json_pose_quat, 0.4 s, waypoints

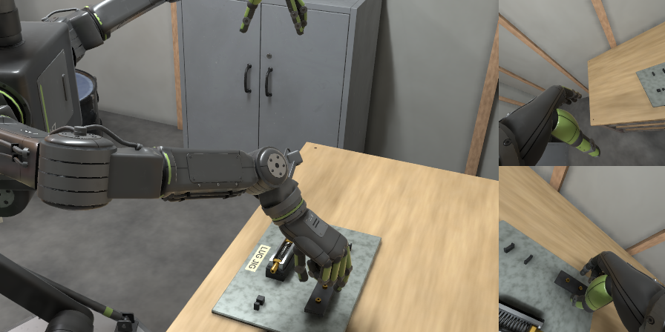R 607 -292 61, 0 1 -100, 93 -37 0, 27, tips 15 18 125, 15 76 125, 6 43 74, -10 41 66, -22 39 59. L 517 167 344, 0 0 -100, -100 0 0, 96, tips 15 12 123, 21 -106 124, 4 -106 125, -13 -107 122, -28 -104 102. Camera 507 -1070 737, -2 86 -51, 100 3 1
{"right": {"position": [0.607, -0.292, 0.061], "rotation": [0.003, -0.827, -0.562, -0.001], "gripper": 0.027, "thumb": [0.015, 0.018, 0.125], "index": [0.015, 0.076, 0.125], "middle": [0.006, 0.043, 0.074], "ring": [-0.010, 0.041, 0.066], "little": [-0.022, 0.039, 0.059]}, "left": {"position": [0.517, 0.167, 0.344], "rotation": [0.000, 0.707, -0.707, -0.001], "gripper": 0.096, "thumb": [0.015, 0.012, 0.123], "index": [0.021, -0.106, 0.124], "middle": [0.004, -0.106, 0.125], "ring": [-0.013, -0.107, 0.122], "little": [-0.028, -0.104, 0.102]}}

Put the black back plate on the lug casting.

{"right": {"position": [0.606, -0.290, 0.061], "rotation": [0.002, -0.827, -0.561, -0.002], "index": [0.015, 0.076, 0.126], "middle": [0.006, 0.043, 0.075], "little": [-0.021, 0.039, 0.059]}}
